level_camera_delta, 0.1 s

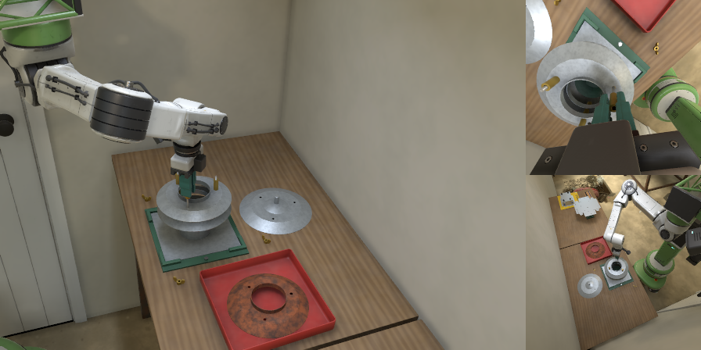R -147 844 1097, 0 100 0, -32 0 -95, 13. Base. Camera 1044, 4 58 81, 100 -6 0

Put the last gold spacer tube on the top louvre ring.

R500507500500500500496 B500500500
